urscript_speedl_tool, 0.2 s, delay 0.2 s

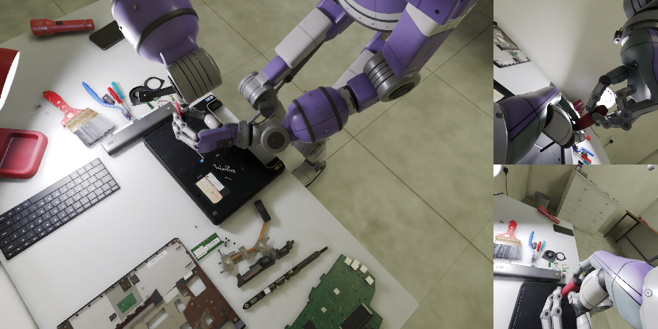R -90 633 468, -1 100 -3, -22 3 97, 9, tips 16 37 122, 26 69 127, 5 52 122, -10 44 55. L -101 681 470, -80 2 60, 60 5 80, 9, tips 16 -30 125, 21 -55 126, 4 -55 125, -9 -34 99. Base. Camera 788, 7 89 45, 100 -8 0

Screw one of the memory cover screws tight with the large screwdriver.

speedl(in_tool([0.001, -0.001, 0.000, 0.00, 0.00, -0.03]), a=5) # right
rq_move(192) # right
set_thumb([-0.003, -0.038, 0.005]) # right
set_index([-0.002, 0.027, -0.005]) # right
set_middle([0.000, 0.053, 0.008]) # right
set_ring([0.000, -0.004, 0.014]) # right
speedl(in_tool([0.000, 0.000, 0.000, 0.00, 0.00, 0.00]), a=5) # left
rq_move(231) # left
set_thumb([0.000, 0.000, 0.000]) # left
set_index([0.000, 0.000, 0.000]) # left
set_middle([0.000, 0.000, 0.000]) # left
set_ring([0.000, 0.000, 0.000]) # left
set_base([0.000, 0.000, 0.00])
